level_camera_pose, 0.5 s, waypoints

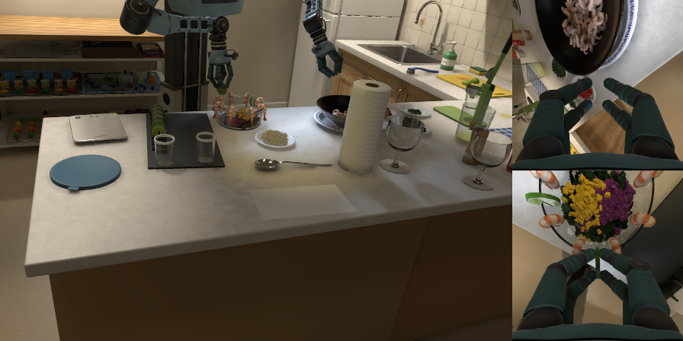R -85 534 1668, 13 98 -11, -62 0 -78, 2, tips 18 -9 131, 19 9 131, -19 10 131, -19 -9 131. L 376 495 1851, 49 81 -32, -66 58 47, 15, tips 19 16 131, 19 -15 131, -19 -16 131, -19 15 131. Base. Camera 1570, 4 47 88, 100 -9 0
R479633667513598489438500422002t500500500i500500500m500500500r500500500 L594624713549581468434558547015t500500500i500500500m500500500r500500500 B500500500

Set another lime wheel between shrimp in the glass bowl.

R480641666513599489438500422000t500502499i500495498m500497499r500504498
